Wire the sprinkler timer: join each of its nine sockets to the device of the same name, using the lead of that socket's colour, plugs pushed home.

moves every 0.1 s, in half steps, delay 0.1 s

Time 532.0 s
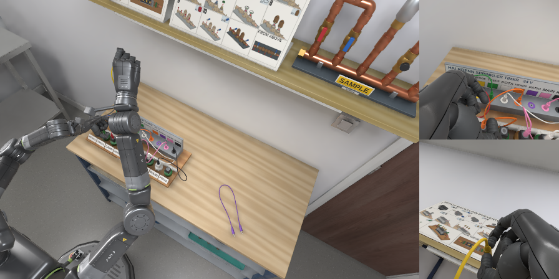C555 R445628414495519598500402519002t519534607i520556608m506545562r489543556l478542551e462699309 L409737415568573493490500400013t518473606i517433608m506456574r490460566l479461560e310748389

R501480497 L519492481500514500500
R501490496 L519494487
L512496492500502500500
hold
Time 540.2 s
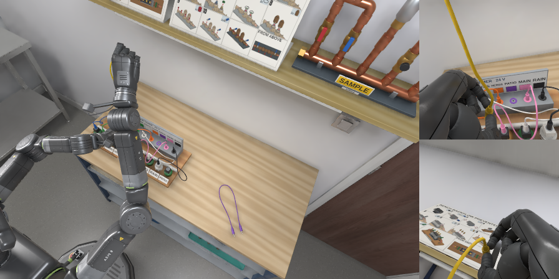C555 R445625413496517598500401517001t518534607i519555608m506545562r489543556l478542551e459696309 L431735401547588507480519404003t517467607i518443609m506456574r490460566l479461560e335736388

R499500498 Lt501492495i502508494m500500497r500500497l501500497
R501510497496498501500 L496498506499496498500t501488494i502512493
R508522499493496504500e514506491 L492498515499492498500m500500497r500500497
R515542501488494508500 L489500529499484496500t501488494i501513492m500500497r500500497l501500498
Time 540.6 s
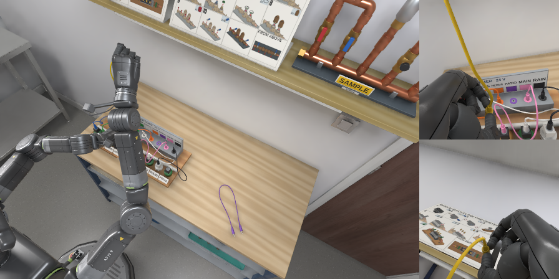C555 R446625414495518598500402518001t518534607i519555608m506545562r489543556l478542551e460697309 L431735402547588508481519404001t518466606i520443608m506456572r490460563l479461558e335736388

R521560501482490514500 L486502540496478495500m500500497l500500498
R528582503477488518500 L484504554496472495500t503493497i498509495m500500497r500500497l500500498
R533590504473488520500 L483502563496470493500t503496499i498506497m500500497r500500497l500500498
R533594504471490520500 L481502563497468492500i499507496m500500497l500499498
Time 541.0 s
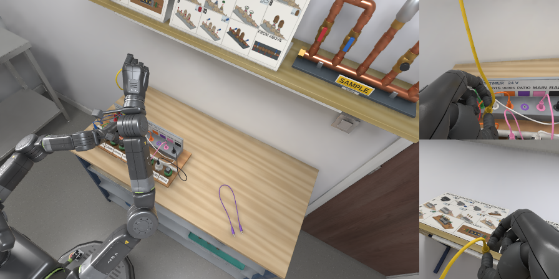C555 R450638414487529595508405530001t518534607i519555608m506545562r489543556l478542551e465702306 L429736410548587513495517402000t516465605i521444609m506456568r490460561l479461555e335736388

R532594502471490522500 L478504566497466492500m500500497r500499497l500499498
R532594502471492522500e527538485 L477502564497466492500m500500497l500499498
R535596503471492522500e523532488 L478502566497466492500
R533594504471494520500 L479502564499466492500e512490498
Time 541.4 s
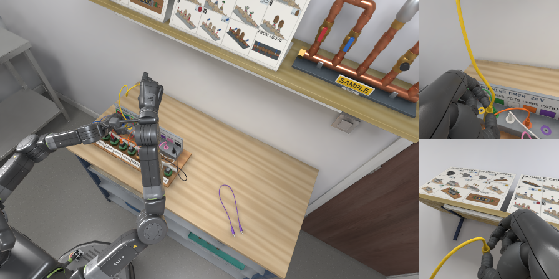C555 R457659415475544586519415549001t518534607i519555608m506545562r489543556l478542551e472710303 L425737425549585522520514403001t518466606i518444609m506456565r490459557l479459553e336737387

R531596505469494521500 L481504563499466492500m500499499r499498499l500499499
R523596505469496521500t499512493 L480502566499466490500
R514596504471498522500 L479504564499468492500
R503598501471498520500 L480506559499468492500
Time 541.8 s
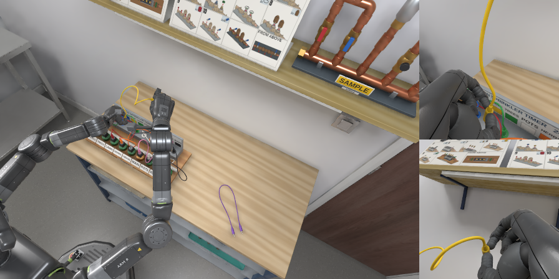C555 R463680416464557574529431566001t518534607i519555608m506545562r489543556l478542551e475717302 L421738439547582532543510410001t518466606i518444609m506455563r490458556l478458551e338735387

R494598500469500521500t501513493i503487492 L482512552501468491500t501494497
R488600502469502521500t502508496i501492496e506524498 L485524543501466491500t501493497
R484598501470502518500t501498503i500501503m500498512r501497510l501497509e505522496 L489536529501466491500
R489562499481500513500t500502502 L494526513501478496500i502508495
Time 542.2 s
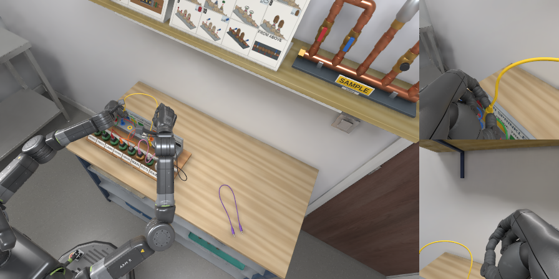C555 R463701416455565561539452579000t517539604i520550605m506545562r489543556l478542551e477724300 L418741451543579543563507423001t518466606i518444609m506455563r490458556l478458551e344734385

R493524498491500505500t500503502 L497510503
Rt500505500i499500500r500500503
Rt501502498i500497498 Lt500495497i500506496
R497498499500500500500t501502498m500500498r500501498l500501498
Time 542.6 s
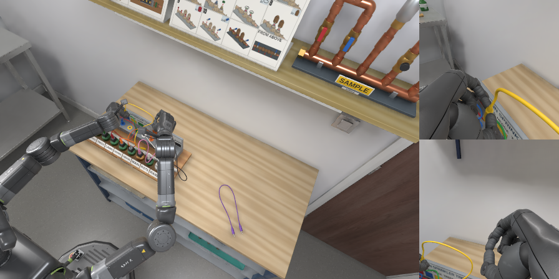C555 R462710416451567556541462583000t517540607i519552608m506543574r490540566l479539559e478726300 L417745453540579547571506429001t518466606i519444608m506455563r490458556l478458551e346735384

Rm500500497r500500497l501500497
Rm500500497l501500497
Rm500500497r499500497l500500498 L497498499
hold
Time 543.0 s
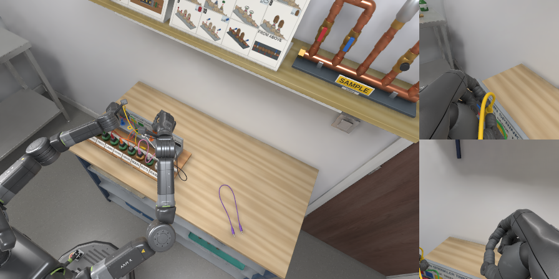C555 R462710416451567556542462583000t517540606i519551607m507543571r491540563l479539557e478726300 L417745453540579547570506429002t518466606i518444608m506455563r490458556l478458551e346735384

Rm500501498l500501499
Rt501501499i501498499r500501499
hold
Ri500499499
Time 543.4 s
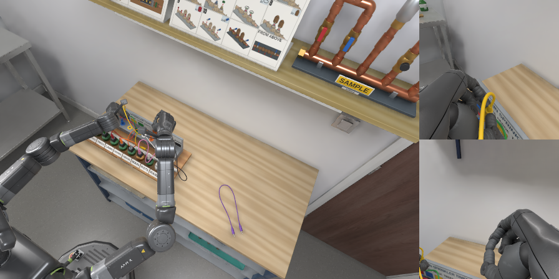C555 R462710416451567556541462583000t517540606i519551607m507544569r490541561l479540556e478726300 L417745453540579547570506429002t518466606i518444608m506455563r490458556l478458551e346735384

Rt500498500i499503500m500500501r500500501 L496492495503502501500
Rt500492501i499511501m500499504r500499503l500500502 L495484491505506503500
Rt500488502i498515501m499501503r500499505 L494474487509514508500
Rt500490500i498513500m499500502 L492464484512520511500
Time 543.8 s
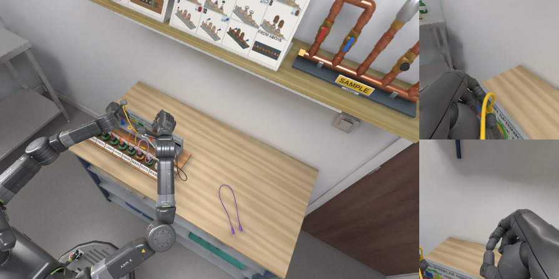C555 R462710416451567556541462583000t517537606i519554608m507544570r490541562l479540556e478726300 L417744453541578547569508428002t518466606i518444608m506455563r490458556l478458551e345736384

Rt500494500m500500503l500500502 L492454477516524511500
Rt500498499m500500502 L491448473519528513500
Ri500499500m500500502 L491446473521528514500
Ri500499500l500499501 L491446473521528514500
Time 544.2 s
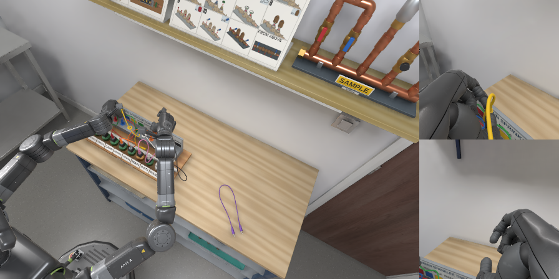C555 R462710416451567556541462583014t517527607i517567608m506544574r490540566l478540559e478726300 L416736449542576549555521419002t518466606i518444608m506455563r490458556l478458551e338735387

L493446473523528513500e457484510
Rl501499501 L491446473523526511500e459482509
L491446473523526511500e460484507
L491446472523526511500e462486506
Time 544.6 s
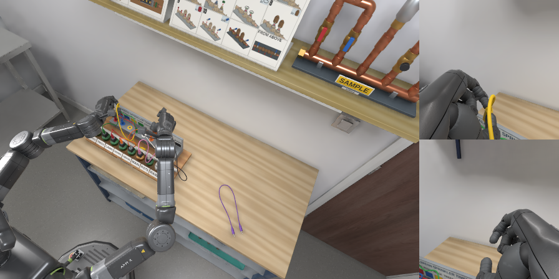C555 R462710416451567556541462583013t517527606i517567608m506544574r490540566l478539560e478726300 L415724444545572553536540416002t518466606i518444608m506455563r490458556l478458551e329732389

L491446473525524511500e461486504
L493448473524524509500
L493446473524524509500
L491448473524522509500
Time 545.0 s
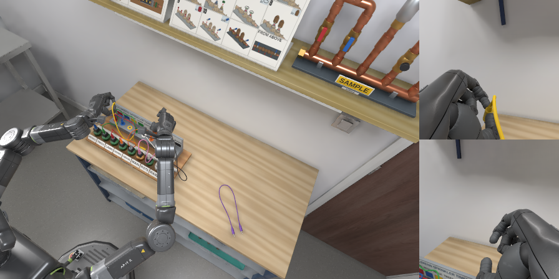C555 R462710416451567556541462583013t517527606i517567608m506544574r490540566l479539560e478726300 L413713438549566557517556419002t518466606i518444608m506455563r490458556l478458551e321729390

L491444473525522506500
L492444471525522506500
L493444473527522506500e466486499
L494444475527522504500e468486498
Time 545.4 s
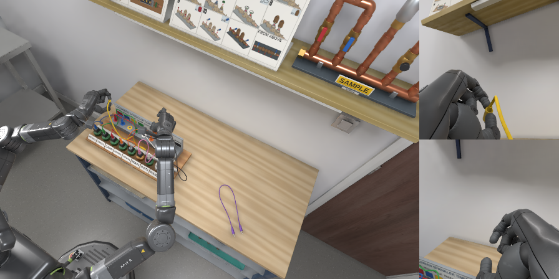C555 R462710416451567556541462583013t517527606i517567608m506544574r490540566l479539560e478726300 L412702433555559559501570429002t518466606i518444608m506455563r490458556l478458551e314726390

L496440480528522503500e470486497
R497498497 L500436487528520501500e476486497
R491504492498502501500 L503428495528520501500
R482514485495506504500 L504420501527520499500
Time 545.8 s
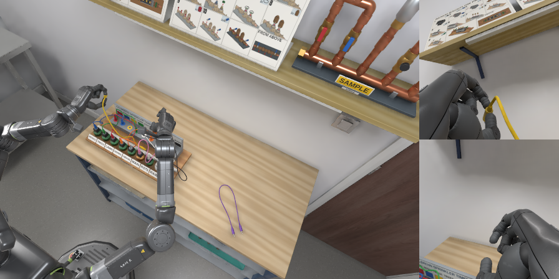C555 R461710416451567556541462583013t517527606i517567608m506544574r490540566l479539560e478726300 L412690429562548561490583445002t518466606i518444608m506455563r490458556l478458551e308723390

R467526477490510508500 L505410503527518498500
R456538468484512509500 L503406501525516498500t500494497i502508495
R441552461478516511500 L504400499522514497500t500492497i502509495e510456492
R434560454475520514500 L504396499518512496500t500491496i502510494e513446489
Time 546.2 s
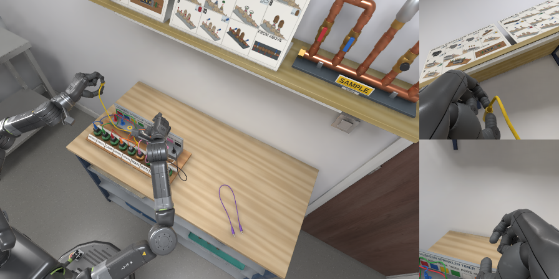C555 R455715412451568554548469582013t517527606i517567608m506544574r490540566l479539560e480727297 L414672430570537561484592464002t518466606i518444608m506455563r490458556l478458551e308718389

R430560454476520516500 L504394499516510497500t501490495i502512493
R431560456478522516500 L502392499518508496500t501491496i502510494
R429554471479520513500 L504396499518508496500t501492497i502509495
R429542488483516512500 L503396501515508495500t501491496i502510494
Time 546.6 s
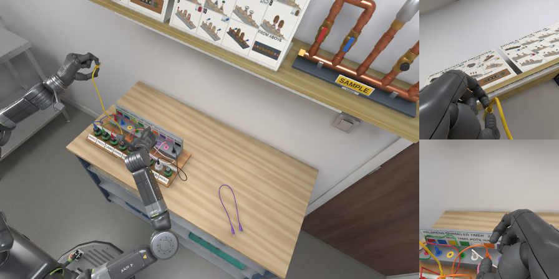C555 R442728403452572550562488577013t517527606i517567608m506544574r490540566l479539560e482728294 L415650430576528559483596477001t518466606i519444608m506455563r490458556l478458551e311707386

R435526507488510508500 L502406499513508496500t501490495i501511493e525438473
R443516519493506504500e472494543 L502418499511506496500t501489494i501512492e520442470
R457506523e474490536 L499438498509504497500t502488494i500513492
R472496518 L499456496507504496500
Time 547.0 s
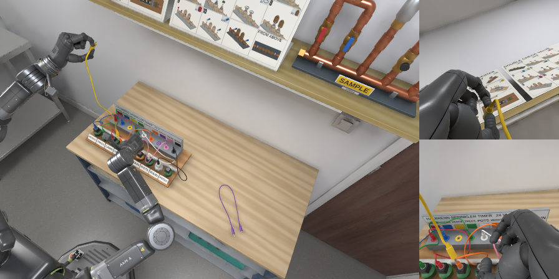C555 R428736404451573548569499572013t517527606i517567608m506544574r490540566l479539560e477729302 L416631431579520557485598487001t517466606i520444608m506455563r490458556l478458551e316694381

R486498509 L499480496t502492496i501509494
Lt502495498i500506496
hold
hold
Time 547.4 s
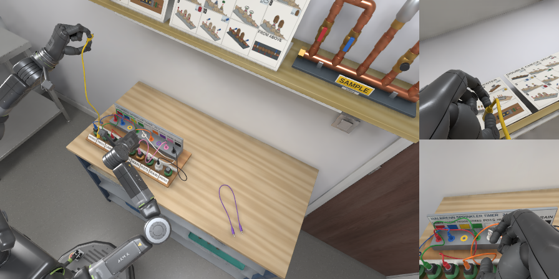C555 R425736407451573548570499572013t517527606i517567608m506544574r490540566l479539560e475728305 L416625431581517556486599490001t517466606i519444609m506455563r490458556l478458551e317691379

hold
hold
L501500496
hold
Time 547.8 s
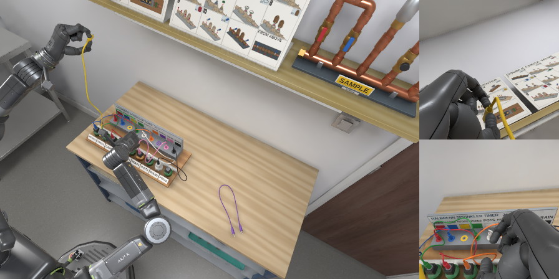C555 R425736407451573548570499572013t517527606i517567608m506544574r490540566l479539560e475728305 L416625431581517556486599490001t518466606i519444608m506455563r490458556l478458551e317691379

hold
hold
hold
hold
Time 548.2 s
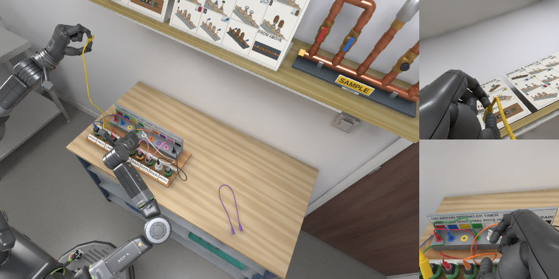C555 R425736407451573548569499572013t517527606i517567608m506544574r490540566l479539560e475728305 L416626431581517556486599490001t518466606i519444608m506455563r490458556l478458551e317691379

hold
hold
hold
hold
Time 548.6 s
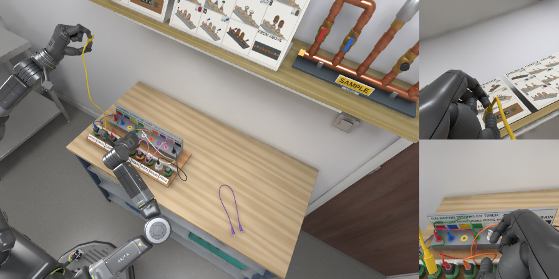C555 R425736407451573548570499572013t517527606i517567608m506544574r490540566l479539560e475728305 L416626431581517556486599490001t518466606i519444608m506455563r490458556l478458551e317691379

hold
R491496499493498504500 L492498494
R484496501484496508500 L485498492
R476494504476494510500 L481498494
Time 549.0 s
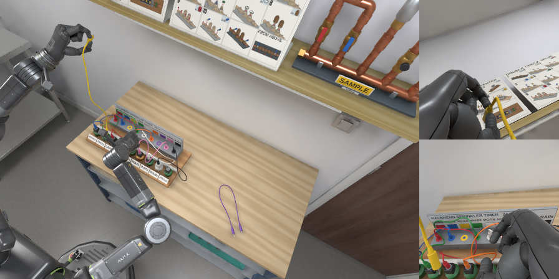C555 R424736407450573546569502572013t517527606i517567608m506544574r490540566l479539560e474728305 L416626430581517556486599490001t518466606i519444608m506455563r490458556l478458551e317691379

R470494506470494512500 L483498493
R466494505466494511500 L487498492
R465494503463494510500 L487498492
R465492503464494506500 L486498490
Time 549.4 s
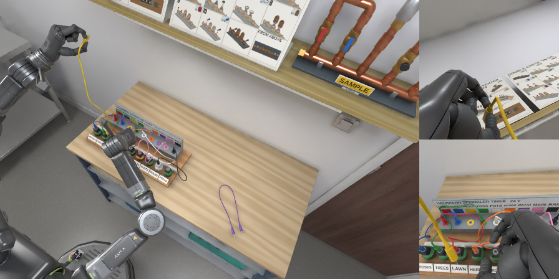C555 R418735407442577529565522573013t517527606i517567608m506544574r490540566l479539560e467724312 L412626430581517556486599490001t518466606i519444608m506455563r490458556l478458551e314692380

R468492504465494503500 L486498490
R473494502472496503500 L486498490
R481496500479498501500 L489498491
R491496499489500499500 L496498493
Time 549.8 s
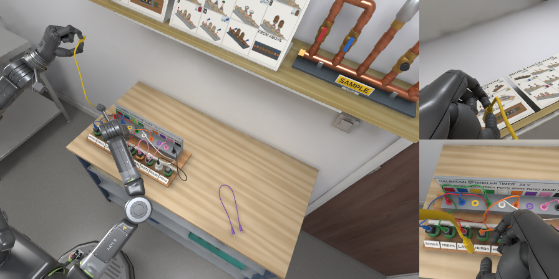C555 R411735408439579507561542567013t517527606i517567608m506544574r490540566l479539560e456718321 L409626429581517557486599490001t518466606i519444608m506455563r490458556l478458551e311692380

R497498497
hold
hold
hold
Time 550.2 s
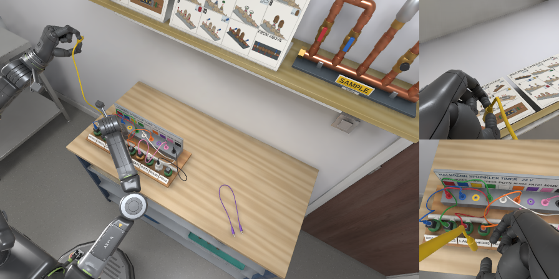C555 R410734408439579503561545565013t517527606i517567608m506544574r490540566l479539560e453716322 L409626428581517556486599490001t518466606i519444608m506455563r490458556l478458551e310693380

hold
hold
hold
hold
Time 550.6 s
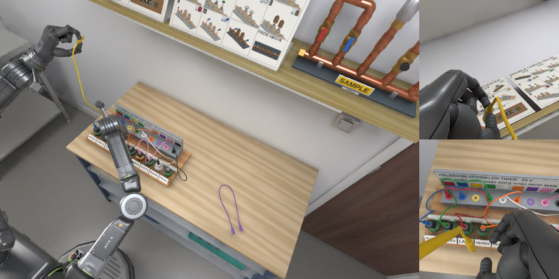C555 R410735408439579503561545565013t517527606i517567608m506544574r490540566l479539560e453716322 L409626428581517556486599490001t518466606i519444608m506455563r490458556l478458551e310693380

hold
R499496498
R496496501503498495500
R489494506505494490500
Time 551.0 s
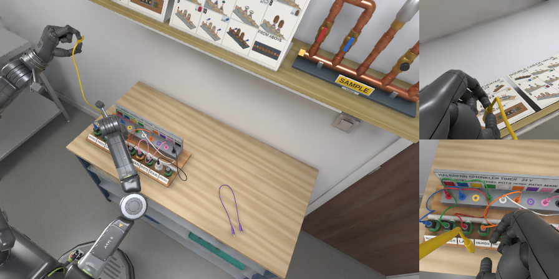C555 R410734408439579503561545565013t517527606i517567608m506544574r490540566l479539560e453716322 L409626428581517556486599490001t518466606i519444608m506455563r490458556l478458551e310693380

R482494510506494487500
R479492513506494485500
R479496513504496488500
R480500511
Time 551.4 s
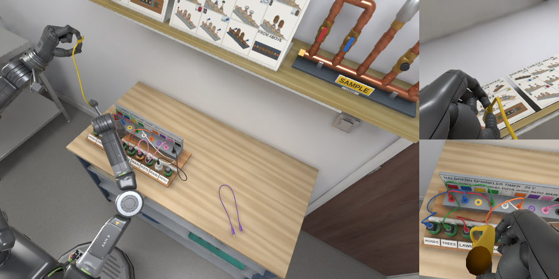C555 R407734411446584504562537569013t517527606i517567608m506544574r490540566l479539560e449714324 L409626428581517556486599490001t518466606i519444608m506455563r490458556l478458551e310693380

R485502507
R491500505
hold
hold
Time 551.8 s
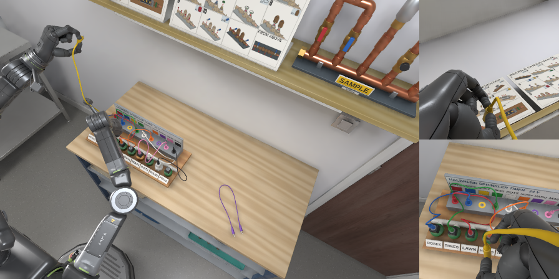C555 R404735413448585504562535570013t517527606i517567608m506544574r490540566l479539560e445714326 L409626428581517556486599490001t518466606i519444608m506455563r490458556l478458551e310693380

hold
hold
hold
hold
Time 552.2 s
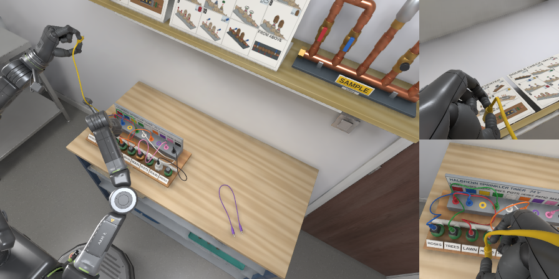C555 R404734413448585504562535570013t517527606i517567608m506544574r490540566l479539560e444714326 L409626428581517556486599490001t518466606i519444608m506455563r490458556l478458551e310693380

R503496497
hold
hold
Lt499495497
hold
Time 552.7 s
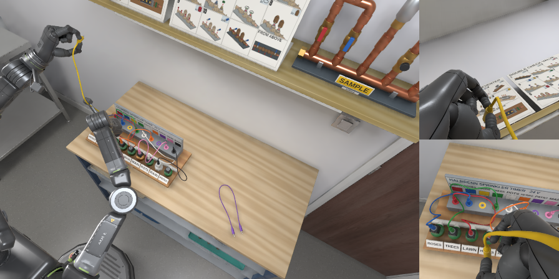C555 R404734413448585504562535570013t517527606i517567608m506544574r490540566l479539560e444714326 L409626428581517556486599490001t518466606i519444608m506455563r490458556l478458551e310693380

R499498496501500504500t500505500i501495500
R494498496503504509500e509502497
R494498496503504509500i500495500
R496498495t500502500i500495500
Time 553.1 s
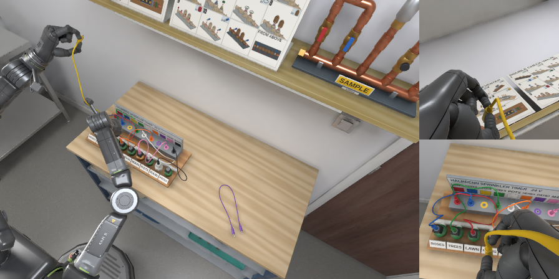C555 R403734413445583506562537569007t517531606i518563608m506544574r490540566l479539560e445714326 L409626428581517556486599490001t517466606i519444608m506455563r490458556l478458551e310693380

Ri500495500
Rt500502500i501495500
Rt500503500i501495500
Rt500504500i501495500
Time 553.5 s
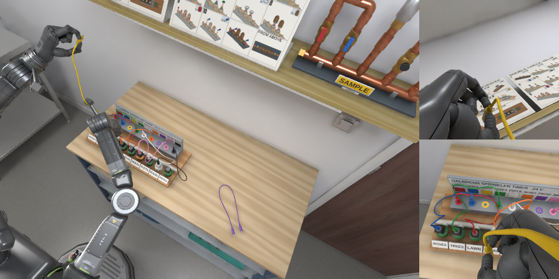C555 R403734413444582506562537569003t517533606i518558608m506544574r490540566l479539560e446714325 L409626428581517556486599490001t517466606i519444608m506455563r490458556l478458551e310693380

Rt501503498i501496497m500500499r500500499l500500499
Rt501508495i501492494m500500497r500500497l500500497
Rt502511493i502489492l501500497 L501498496
R501498497503502501500m500500497r500500497 L501498502
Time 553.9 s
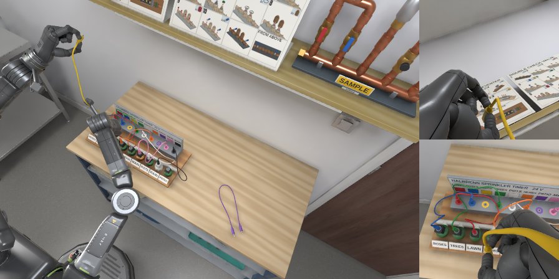C555 R403734413444582506562537569001t518534606i518556608m506544572r490540564l479539558e446714325 L409626428581517556486599490001t517466606i519444608m506455563r490458556l478458551e310693380

R501498496509504501500t501513494i503487493m500500497r500500497l501501497 L501500510
R501498497515506501500m500500497 L506500513
R503498497521506499500m500500497r500500497l500500498 L510500511t501495498i501507496
R501498496527508498500t501513493m500500497r500500497l500500498 L512500511
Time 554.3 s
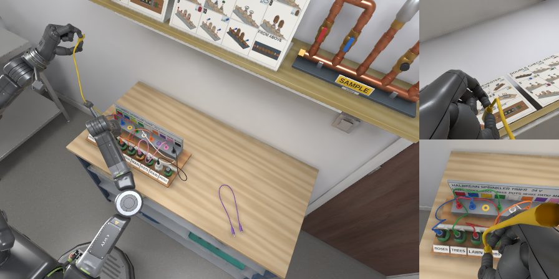C555 R402734413443581514564533570001t518534607i518556609m506544569r490540561l479540555e449715324 L409626431581517556486599490001t517466606i519444608m506455563r490458556l478458551e311692380

R501498496531510498500 L508500512
R499498496533510498500m500500497r500501498l500501498 L508500512
R501498496532510496500 L508498512
R499498496530510494500m500500497r500501498 L510500511
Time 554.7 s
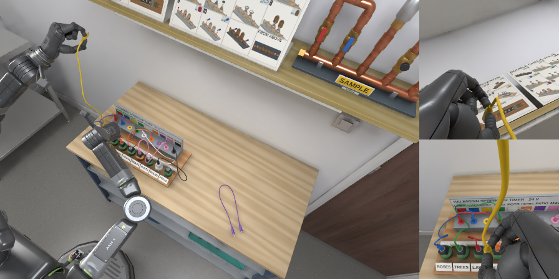C555 R403734414447577535569515571001t518534607i518556609m506544565r490540558l479540553e456719320 L411627434581517556486599490001t517466606i518444608m506455563r490458556l478458551e313692380

R501498496523508494500m500501498r500501498l500501499 L510500511
R501498496518506496500e512504492 L510500511
R499498496512504498500 L509500510
Rr499502499l500501499 L506498504
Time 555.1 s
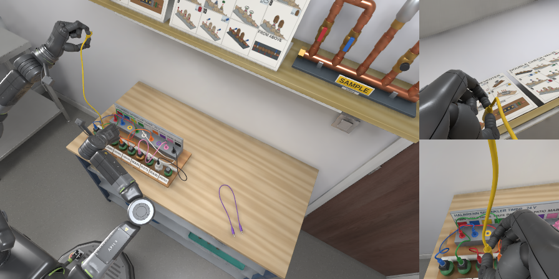C555 R403734414452572549573502568002t518534607i518556609m506545563r490541556l478541551e460721318 L413627438581517556486599490001t517466606i518444608m506455563r490458556l478458551e316690379

R501496497502500499500
hold
hold
hold
hold
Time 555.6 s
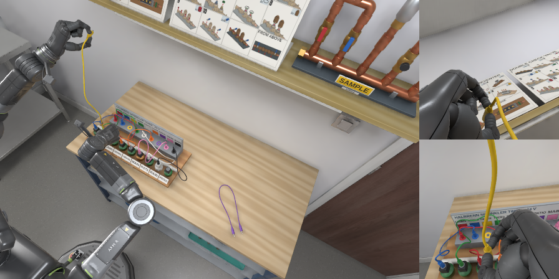C555 R403734414453572551573501568002t518534607i518556609m506545563r490543556l478542551e460721318 L413627438581517556486599490001t517466606i518444608m506455563r490458556l478458551e317690378

hold
L503498495
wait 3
R503498497 L499508496498498501500
R509500497 L496518499494496500500
R518502498500498500500 L493534504488492502500
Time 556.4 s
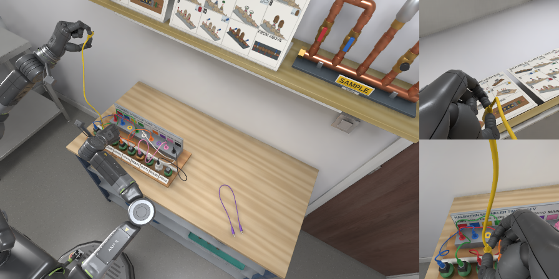C555 R403734414453572551573500568002t518534607i518556609m506545563r490543556l478542551e461721318 L413628438580518557486598489001t517466606i518444608m506455563r490458556l478458551e317690379

R523502499500496500500 L494546506482490504500e489528516
R529502499500496500500 L494558508478486505500e486530515
R535502499500496500500 L490566509474484504500e488526515
R537502498500494500500 L491570511472482503500t501495498e489528512
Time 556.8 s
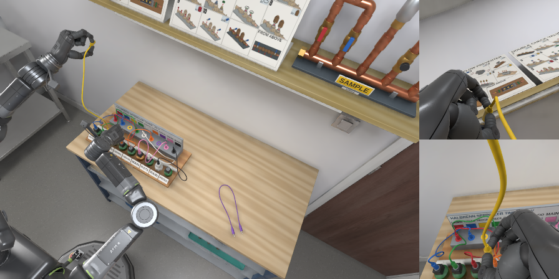C555 R408735415452572549572501570002t518534607i518556609m506545563r490543556l478542551e463722316 L411639441575527560485596475001t517466606i518444608m506455563r490458556l478458551e314697382

R537504498502494499500 L491570511471480501500e493526511
R536502501503496501500 L493570511472480499500t502493497i502509495e497522509
R535504499500496500500 L493572511472480499500t501492496i502510494
R535504499500494500500 L492572513472480499500t501493497i502509495
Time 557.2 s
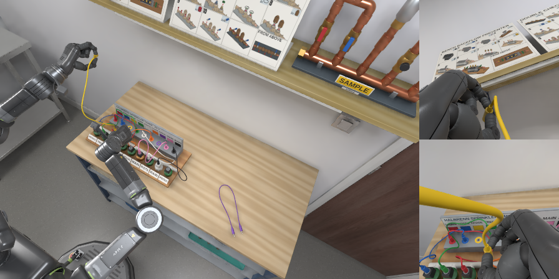C555 R416736415450572548569500572002t518534607i518556609m506545563r490543556l478542551e467724312 L409655444566540563491588454001t518466606i519444608m506455563r490458556l478458551e312702385

R537504498500494500500 L489572512472478497500t501492496i502510494
R538504500500494500500 L491570511473478494500t501493497i502509495
R535504499 L493570511472478492500t501492496i502510494
R535502499500496500500 L495572510472476492500t501493497i501509495e516516505
